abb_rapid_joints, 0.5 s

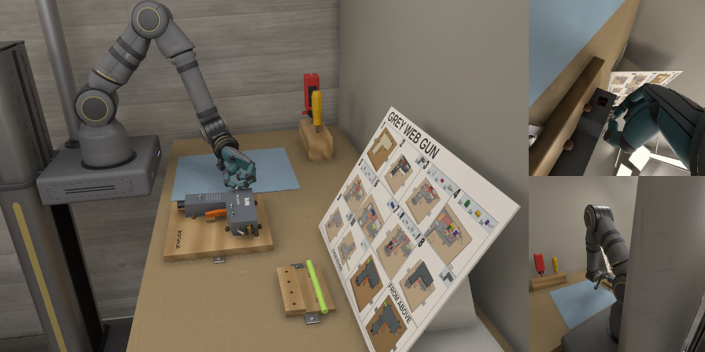R joints -6 35 -14 128 -108 59 96, 403 -236 58, -30 -85 -43, 92 -37 9, 1, tips 14 28 90, 16 46 92, 6 37 60. Torso joints 579. Base. Camera 399 -1211 535, 7 90 -42, 99 -10 -6
MoveAbsJ [-6.0,34.5,-14.3,128.4,-107.9,59.2,95.6], vmax, fine, tool0;
g_MoveTo 1.0;
Set_thumb [14.3,27.9,90.4];
Set_index [15.5,46.3,91.7];
Set_middle [5.6,36.7,59.9];
Set_torso [578.5];
Set_base [0.0,0.0,0.0];

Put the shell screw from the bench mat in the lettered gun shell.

MoveAbsJ [-6.2,32.0,-14.5,129.0,-107.3,58.9,93.4], vmax, fine, tool0;
g_MoveTo 0.0;
Set_thumb [14.6,28.1,90.3];
Set_index [15.4,46.1,91.2];
Set_middle [5.5,36.7,59.7];
Set_base [0.1,0.1,0.0];
